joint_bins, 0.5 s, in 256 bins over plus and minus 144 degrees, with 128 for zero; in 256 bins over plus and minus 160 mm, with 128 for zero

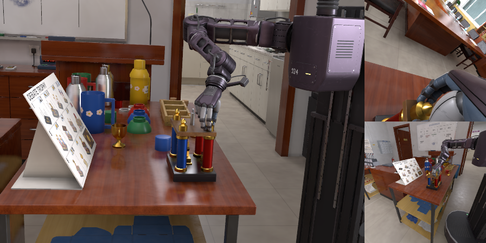R joints 94 42 -116 131 40 -54 72, 414 -39 928, 0 0 -100, 81 59 0, 23, tips 12 20 104, 20 55 105, 5 56 105, -8 35 47, -18 35 42. Torso joints 681. Base. Camera 1051 1065 1245, -43 -87 -23, -90 43 5

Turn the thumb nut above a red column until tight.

144 120 107 118 174 161 66 89 127 127 128 128 130 128 128 129 128 127 127 133 128 127 132 128 128 128 128
